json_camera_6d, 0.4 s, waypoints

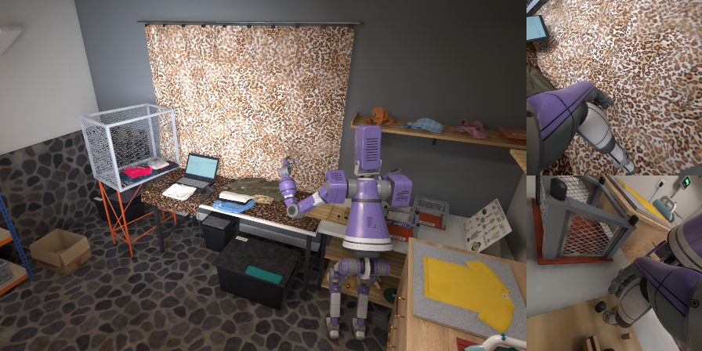R 734 311 2316, -1 90 43, 34 41 -85, 33, tips 15 23 124, 24 71 125, 6 71 126, -10 40 66. L 235 -123 2374, 77 -25 58, 64 34 -70, 96, tips 15 12 123, 21 -106 124, 4 -106 125, -13 -107 122. Base. Camera 1340, 1 -90 -43
{"right": {"position": [0.734, 0.311, 2.316], "rotation": [0.939, -0.143, 0.312, 0.344, 0.408, -0.846], "gripper": 0.033, "thumb": [0.015, 0.023, 0.124], "index": [0.024, 0.071, 0.125], "middle": [0.006, 0.071, 0.126], "ring": [-0.010, 0.040, 0.066]}, "left": {"position": [0.235, -0.123, 2.374], "rotation": [0.020, -0.907, -0.421, 0.635, 0.336, -0.695], "gripper": 0.096, "thumb": [0.015, 0.012, 0.123], "index": [0.021, -0.106, 0.124], "middle": [0.004, -0.106, 0.125], "ring": [-0.013, -0.107, 0.122]}, "base": [0.000, 0.000, 0.000]}

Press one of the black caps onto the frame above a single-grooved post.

{"right": {"position": [0.737, 0.342, 2.332], "rotation": [0.939, -0.144, 0.313, 0.344, 0.408, -0.845], "gripper": 0.033, "thumb": [0.015, 0.023, 0.124], "index": [0.023, 0.071, 0.125], "middle": [0.006, 0.071, 0.126], "ring": [-0.010, 0.040, 0.066]}, "left": {"position": [0.235, -0.122, 2.374], "rotation": [0.018, -0.907, -0.420, 0.636, 0.335, -0.695], "gripper": 0.096, "thumb": [0.015, 0.012, 0.123], "index": [0.021, -0.106, 0.124], "middle": [0.004, -0.106, 0.125], "ring": [-0.013, -0.107, 0.122]}, "base": [0.000, 0.000, 0.001]}
